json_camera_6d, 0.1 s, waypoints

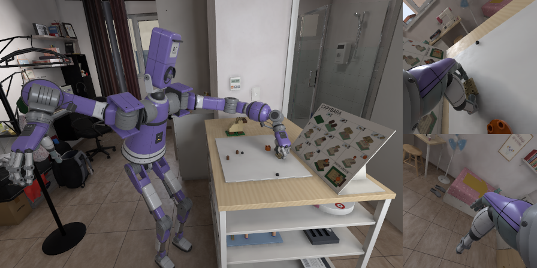R -464 105 581, 6 93 37, -7 38 -92, 96, tips 15 -12 123, 21 106 124, 4 106 125, -13 107 122. L 427 124 1073, 6 92 38, -12 -37 92, 26, tips 16 -18 107, 17 -75 108, 6 -44 67, -10 -40 60. Base. Camera 553, -6 -92 -38
{"right": {"position": [-0.464, 0.105, 0.581], "rotation": [0.996, -0.030, -0.086, -0.068, 0.375, -0.924], "gripper": 0.096, "thumb": [0.015, -0.012, 0.123], "index": [0.021, 0.106, 0.124], "middle": [0.004, 0.106, 0.125], "ring": [-0.013, 0.107, 0.122]}, "left": {"position": [0.427, 0.124, 1.073], "rotation": [-0.991, 0.102, -0.083, -0.116, -0.373, 0.921], "gripper": 0.026, "thumb": [0.016, -0.018, 0.107], "index": [0.017, -0.075, 0.108], "middle": [0.006, -0.044, 0.067], "ring": [-0.010, -0.040, 0.060]}, "base": [0.000, 0.000, 0.000]}

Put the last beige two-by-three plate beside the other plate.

{"right": {"position": [-0.464, 0.106, 0.581], "rotation": [0.996, -0.029, -0.082, -0.065, 0.378, -0.923], "gripper": 0.096, "thumb": [0.015, -0.012, 0.123], "index": [0.021, 0.106, 0.124], "middle": [0.004, 0.106, 0.125], "ring": [-0.013, 0.107, 0.122]}, "left": {"position": [0.427, 0.110, 1.067], "rotation": [-0.991, 0.101, -0.088, -0.119, -0.365, 0.923], "gripper": 0.011, "thumb": [0.017, -0.030, 0.104], "index": [0.018, -0.064, 0.104], "middle": [0.006, -0.044, 0.064], "ring": [-0.010, -0.041, 0.057]}, "base": [0.000, 0.000, 0.000]}
